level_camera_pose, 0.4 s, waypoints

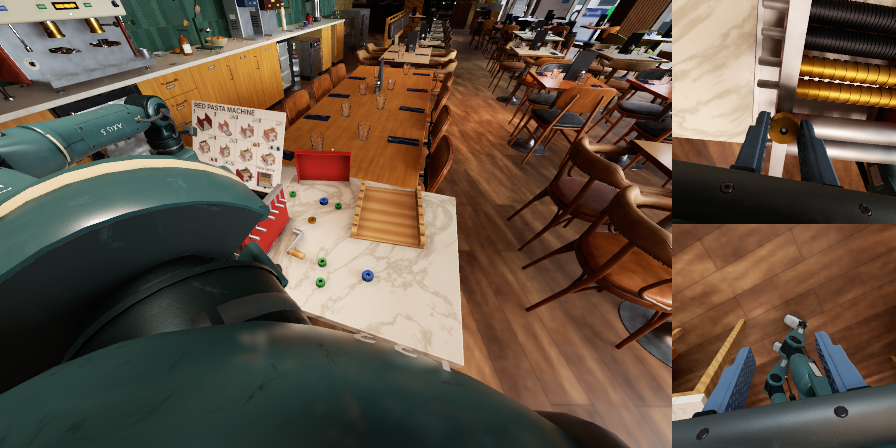R 451 314 -247, -2 100 -2, -23 -3 -97, 59. L -399 387 506, 2 100 -1, 91 -2 -42, 27. Base. Head 48 46. Camera 567, 0 72 69, 100 0 0
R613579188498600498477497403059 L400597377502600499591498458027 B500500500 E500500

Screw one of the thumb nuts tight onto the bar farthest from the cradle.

R613578188 L400597377502600500579499438021 E499500
